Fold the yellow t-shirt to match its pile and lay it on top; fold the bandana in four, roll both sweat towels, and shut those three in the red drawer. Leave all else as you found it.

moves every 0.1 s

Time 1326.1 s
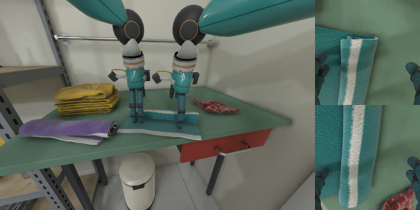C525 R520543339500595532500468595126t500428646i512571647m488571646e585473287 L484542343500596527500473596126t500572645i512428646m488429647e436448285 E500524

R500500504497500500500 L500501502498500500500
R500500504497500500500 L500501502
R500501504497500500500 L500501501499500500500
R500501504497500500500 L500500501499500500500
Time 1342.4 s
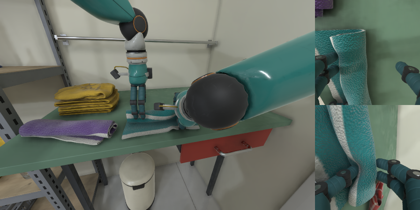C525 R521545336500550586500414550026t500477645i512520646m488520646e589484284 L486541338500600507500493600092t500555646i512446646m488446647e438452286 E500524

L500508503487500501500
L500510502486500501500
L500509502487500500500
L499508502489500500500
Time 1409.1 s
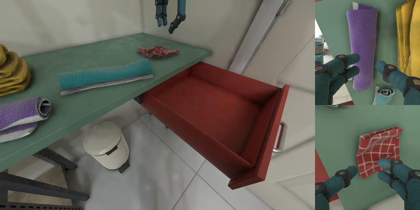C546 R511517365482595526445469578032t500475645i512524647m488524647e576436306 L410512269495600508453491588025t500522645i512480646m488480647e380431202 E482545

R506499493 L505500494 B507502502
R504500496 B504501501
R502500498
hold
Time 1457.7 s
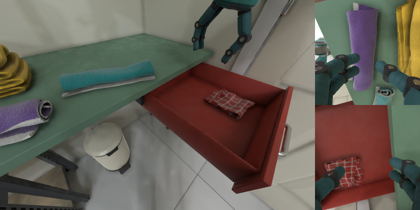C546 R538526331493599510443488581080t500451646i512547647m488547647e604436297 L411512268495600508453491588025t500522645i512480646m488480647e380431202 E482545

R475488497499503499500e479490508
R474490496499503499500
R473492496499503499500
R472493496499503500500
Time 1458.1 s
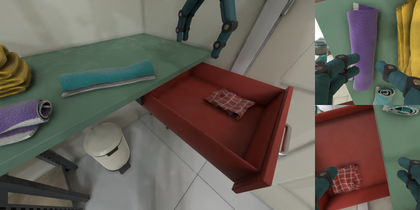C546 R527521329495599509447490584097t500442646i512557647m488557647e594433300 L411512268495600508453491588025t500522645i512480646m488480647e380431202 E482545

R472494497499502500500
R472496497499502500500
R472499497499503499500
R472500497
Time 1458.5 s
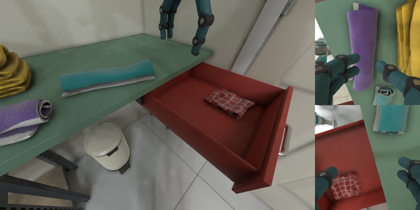C546 R514520327496600507450492586098t500442646i512557647m488557647e583433304 L411512268495600508453491588025t500522645i512480646m488480647e380431202 E482545

R471500497499502500500e472499505
R472501497499503500500
R472501497
R472502497499502499500
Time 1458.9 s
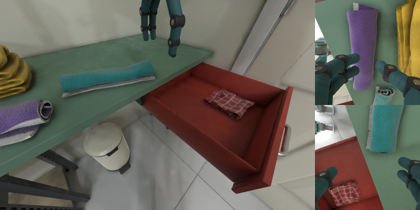C545 R502520326497600506453493588098t500442646i512557647m488557647e571434306 L411513268495600508453491588025t500522645i512480646m488480647e380431202 E482545

R472502498
R471503498500502500500
R472503498500502500500
R472503498499502500500e472504499
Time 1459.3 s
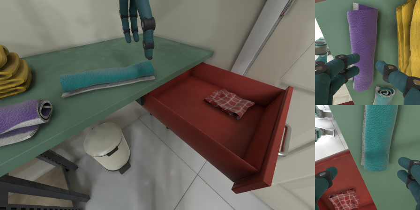C546 R489521325498600505456494590098t500442646i512557647m488557647e559436307 L411512268495600508453491588025t500522645i512480646m488480647e380431202 E482545

R472504498499502500500
R471504498500502500500
R472506498500502500500
R472506498499502500500
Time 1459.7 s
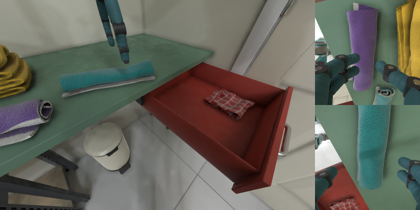C546 R477523324498600504459496591098t500442646i512557647m488557647e546440306 L411512268495600508453491588025t500522645i512480646m488480647e380431202 E482545

R474506498
R484504499500501500500
hold
hold
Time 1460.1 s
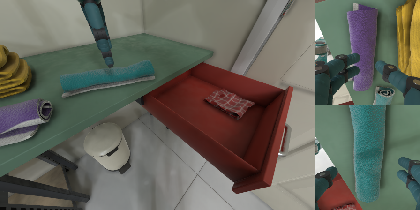C546 R470525323499600503460497592098t500442646i512557647m488557647e539443304 L411513268495600508453491588025t500522645i512480646m488480647e380431202 E482545

hold
hold
R499508501499501500500t500505500i500497500m500497500
R498516501498501499500i500496500m500496500
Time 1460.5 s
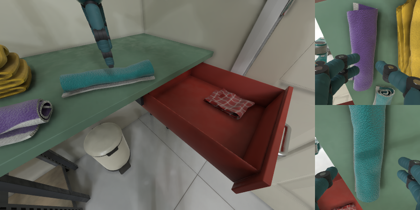C545 R470526323499600503461497592096t500443646i512556647m488556647e539444305 L411512268495600508453491588025t500522645i512480646m488480647e380431202 E482545

R498519501498501499500m500496500e491512500
R498518501498502499500t500501500i500499500m500499500e492510500
R498518500498502499500t500505500i500497500m500497500
R499519499498501499500t500498500i500499500m500499500
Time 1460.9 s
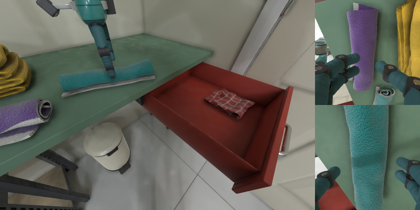C546 R469534323501600499463501593088t500448646i512553647m488553647e535449305 L411512268495600507453491588025t500522645i512480646m488480647e380431202 E482545

R500518501t500504500i500495500m500495500
R500517500t500498500i500501500m500501500
R500511500i500501500m500501500
hold
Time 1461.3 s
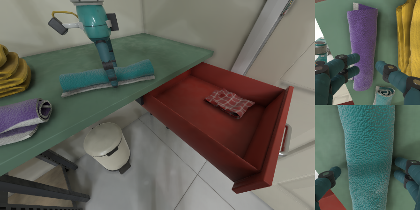C546 R469541323501600498463502593087t500448646i512552647m488552647e534454305 L411512268495600508453491588025t500522645i512480646m488480647e380431202 E482545

R500500500
hold
Rt500505500i500497500m500497500
Rt500512500i500489500m500489500
Ri500489500m500489500
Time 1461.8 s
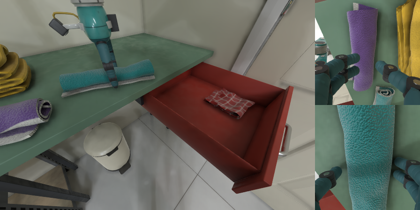C546 R469541323501600498463502593079t500452646i512548647m488548647e534454305 L411512268495600508453491588025t500522645i512480646m488480647e380431202 E482545

Rt500508500i500489500m500489500
Rt500504500i500488500m500488500
Rt500503500i500488500m500488500
Rt500508500i500488500m500488500
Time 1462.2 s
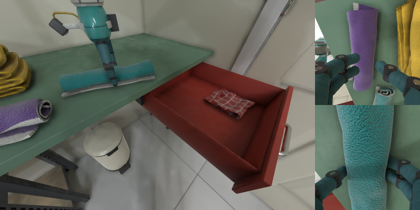C546 R469541323501600498463502593057t500460646i512534647m488534647e534454305 L411512268495600508453491588025t500522645i512480646m488480647e380431202 E482545

Rt500512500i500494500m500494500
Rt500512500i500494500m500495500
Rt500504499i500494499m500495499
Rt500508498i500489498m500489498
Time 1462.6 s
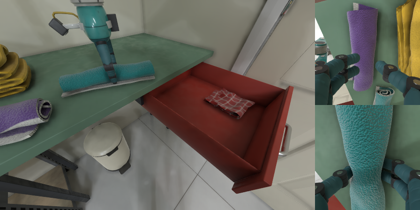C546 R469541323501600498463502593038t500471646i512526647m488526647e534454305 L411512268495600508453491588025t500522645i512480646m488480647e380431202 E482545

Rt500511497i500487497m500487497
Rt500509498i500491498m500490498
Rt500504499
Rt500501500i500498500m500497500
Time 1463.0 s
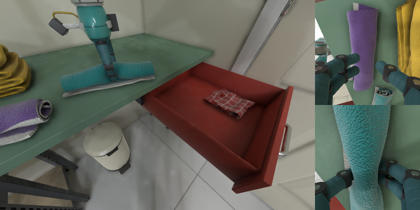C546 R469541323501600498463502593021t500478644i512516645m488516645e534454305 L411512268495600508453491588025t500522645i512480646m488480647e380431202 E482545

Rt500499501i500499501m500499501
Ri500500501m500500501
Rt500499501
hold
Rt500499500
hold
hold
hold
Rm500500501
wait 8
R500495500
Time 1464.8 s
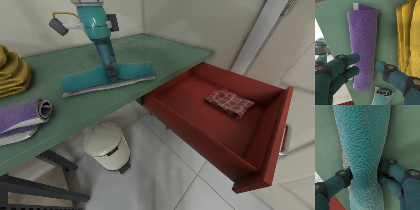C546 R469541323501600498463502593024t500476645i512517646m488517647e534454305 L411512268495600508453491588025t500522645i512480646m488480647e380431202 E482545

R500490500
R500488500
R500489500
R500489500
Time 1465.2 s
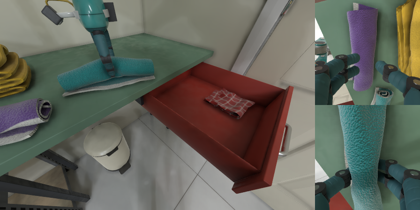C546 R469536323501600498463502593024t500476645i512517646m488517647e535451305 L411512268495600508453491588025t500522645i512480646m488480647e380431202 E482545

R500488500499499500500
R501487500
R501488500e501491498
R501489500500499500500e500491498
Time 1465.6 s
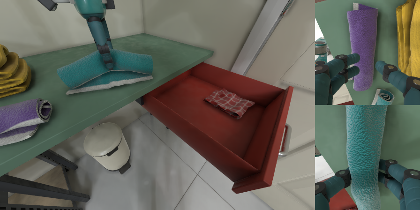C546 R469531323501600498462502593024t500476645i512517646m488517647e536448305 L411512268495600508453491588025t500522645i512480646m488480647e380431202 E482545

R501488500
R501489500499499499500
R500489500
R500493500
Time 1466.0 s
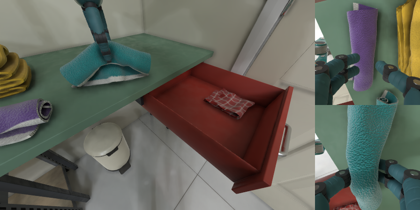C546 R469526323502600497461503592024t500476645i512517646m488517647e537446304 L411512268495600508453491588025t500522645i512480646m488480647e380431202 E482545

hold
hold
hold
hold
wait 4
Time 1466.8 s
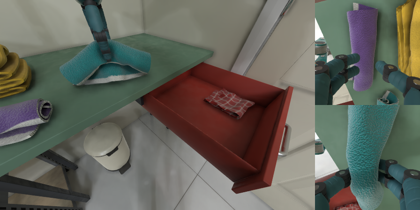C546 R469526323502600497461503592024t500476645i512517646m488517647e537445304 L411512268495600508453491588025t500522645i512480646m488480647e380431202 E482545

R501489500500498500500
R503478500500495500500
R505477500500493500500
R506483499499491500500
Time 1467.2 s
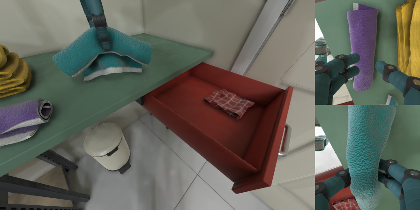C546 R470519323502600497455503589024t500476645i512517646m488517647e539442304 L411512268495600508453491588025t500522645i512480646m488480647e380431202 E482545

R508490499499489500500
R510495499500487500500
R513497499500487500500e512493502
R516497498500487500500
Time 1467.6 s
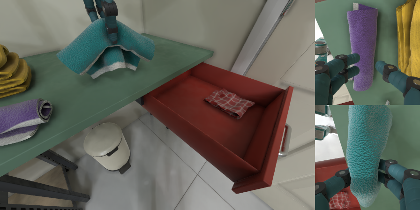C546 R475516323502600497440503580024t500476645i512517646m488517647e544439305 L411512268495600508453491588025t500522645i512480646m488480647e380431202 E482545

R518497497500487500500
R520498496499486500500
R522498496499486500500
R523498496500487499500
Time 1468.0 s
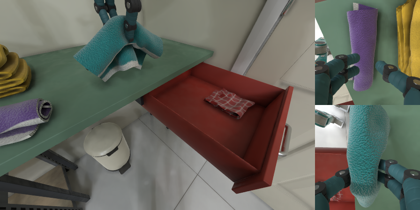C546 R484515321502600497424503565024t500476645i512517646m488517647e553437306 L411512268495600508453491588025t500522645i512480646m488480647e380431202 E482545

R523499496500487499500
R523499496499487500500
R523499496499487500500
R522500496500487500500e521495499
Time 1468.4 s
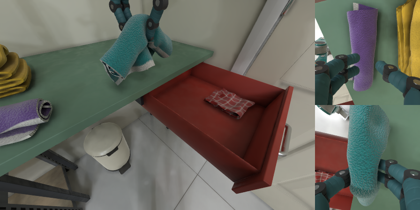C546 R494514320503600498413504549024t500476645i512517646m488517647e563436307 L411512268495600508453491588025t500522645i512480646m488480647e380431202 E482545

R520500496500486500500e518495498
R519500497500486499500
R518500497500487499500
R519502496499487499500
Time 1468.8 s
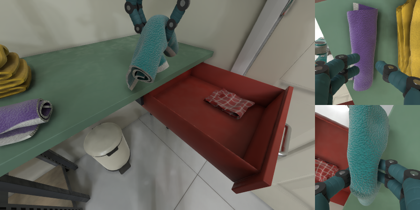C545 R502514318504600499405504530024t500476645i512517646m488517647e571435306 L411512268495600508453491588025t500522645i512480646m488480647e380431202 E482545

R520501495499487499500
R521501495500487500500
R521502495500487500500
R521503495499486499500
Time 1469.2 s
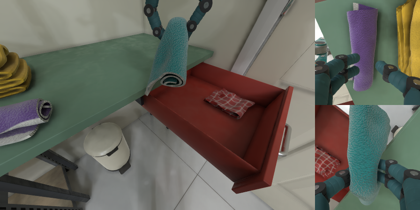C546 R512515316504600500401504510024t500476645i512517646m488517647e580435305 L411512268495600508453491588025t500522645i512480646m488480647e380431202 E482545

R520503496499486499500
R520503496500487500500
R519503496500487500500
R519503496500487499500e516498494
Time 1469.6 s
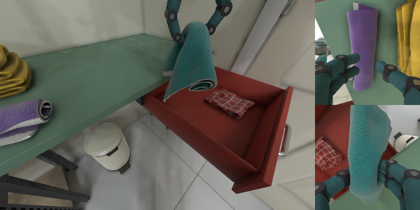C546 R520516315504600501401504490024t500476645i512517646m488517647e588436303 L411512268495600508453491588025t500522645i512480646m488480647e380431202 E482545

R518503496500487499500e515498494
R516503497500487500500e515500494
R514504498499487500500
R513503498500486499500
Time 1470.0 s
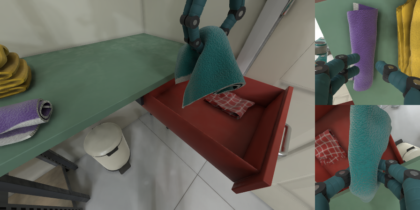C546 R528518313505600501405505470024t500476645i512517646m488517647e595436301 L411512268495600508453491588025t500522645i512480646m488480647e380431202 E482545

R515505498500486499500
R518507499500487499500
R519510498500487499500
R518511498501487499500
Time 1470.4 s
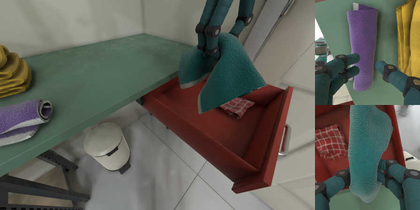C546 R535521313506600503413506451024t500476645i512517646m488517647e601438299 L411512268495600508453491588025t500522645i512480646m488480647e380431202 E482545

R517513499501487499500
R514514500500487499500
R511516500500487499500
R508515501501487499500
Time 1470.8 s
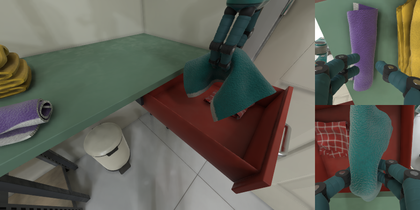C546 R542527313506600505425508435024t500476645i512517646m488517647e606441297 L411512268495600508453491588025t500522645i512480646m488480647e380431202 E482545

R505509500501492499500
R501503500
hold
hold
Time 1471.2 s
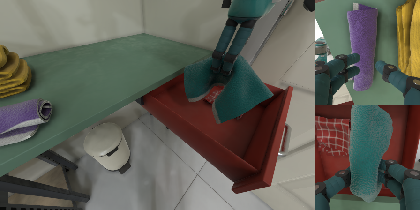C546 R543530313507600507430509429024t500476645i512517646m488517647e606442297 L411512268495600508453491588025t500522645i512480646m488480647e380431202 E482545

hold
hold
hold
hold
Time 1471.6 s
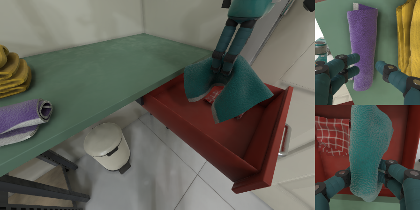C546 R543530313507600506430509430024t500476645i512517646m488517647e606442297 L411512268495600508453491588025t500522645i512480646m488480647e380431202 E482545

hold
hold
hold
hold
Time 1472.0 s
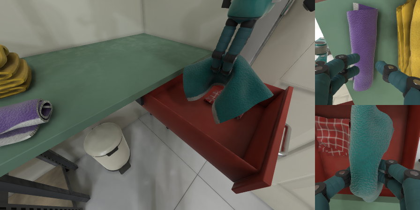C546 R543530313507600506430509430024t500476645i512517646m488517647e606442297 L411512268495600508453491588025t500522645i512480646m488480647e380431202 E482545

hold
hold
hold
hold
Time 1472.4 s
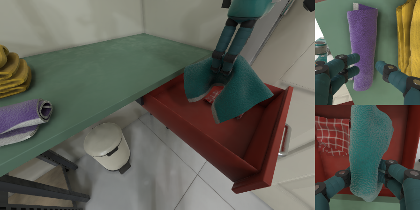C546 R543530313507600506430509430024t500476645i512517646m488517647e606442297 L411512268495600508453491588025t500522645i512480646m488480647e380431202 E482545

hold
hold
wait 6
R501500500
R502502502503500497500
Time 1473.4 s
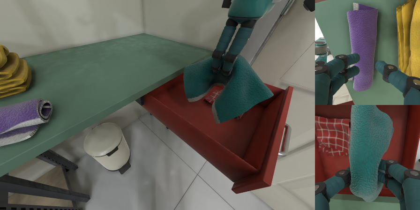C546 R543530313507599507430510430024t500476645i512517646m488517647e606442297 L411512268495600508453491588025t500522645i512480646m488480647e380431202 E482545

R504505504506500494500
R504506505507500493500e488498507
R504506505508500493500
R504505504508500493500
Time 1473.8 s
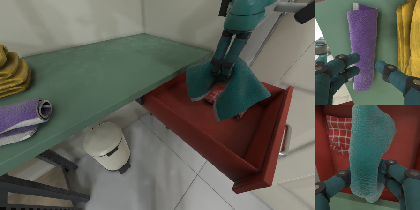C546 R545532315518597518431525432024t500476645i512517646m488517647e602442300 L411512268495600508453491588025t500522645i512480646m488480647e380431202 E482545

R504505504508500492500
R504507504507500492500
R504507504507500493500
R504507504508500493500
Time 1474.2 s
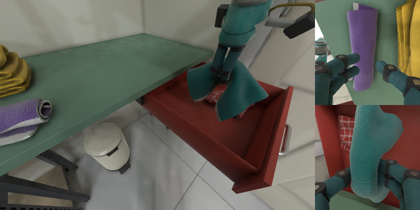C546 R547535317528592528435540435024t500476645i512517646m488517647e596443303 L411512268495600508453491588025t500522645i512480646m488480647e380431202 E482545

R503508504508500492500
R503508503507500492500
R503508503507500493500
R503508504508500493500
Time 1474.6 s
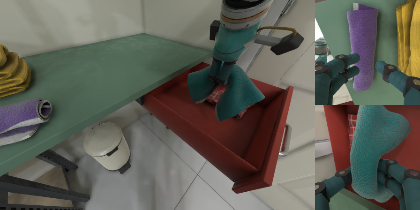C546 R549539319538584538440554441024t500476645i512517646m488517647e588447306 L411512268495600508453491588025t500522645i512480646m488480647e380431202 E482545

R503508503507500493500
R502505501504500495500
hold
R500500500
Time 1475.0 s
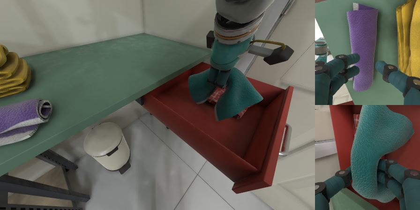C546 R550540320543580543444561444024t500476645i512517646m488517647e583450308 L411512268495600508453491588025t500522645i512480646m488480647e380431202 E482545

hold
hold
hold
hold
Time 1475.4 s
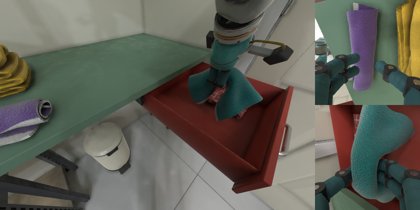C546 R550540320543580542444560444024t500476645i512517646m488517647e583450308 L411512268495600508453491588025t500522645i512480646m488480647e380431202 E482545

hold
hold
hold
hold
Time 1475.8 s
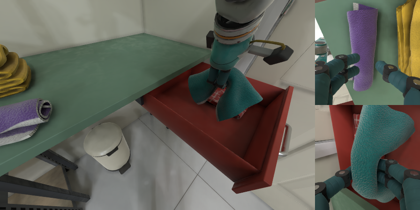C546 R550540320543580542444560444024t500476645i512517646m488517647e583450308 L411512268495600508453491588025t500522645i512480646m488480647e380431202 E482545

hold
hold
hold
hold
hold
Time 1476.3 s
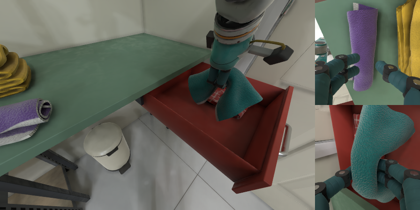C546 R550540320543580542444560444024t500476645i512517646m488517647e583450308 L411512268495600508453491588025t500522645i512480646m488480647e380431202 E482545

hold
hold
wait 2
R505502505
R509504509
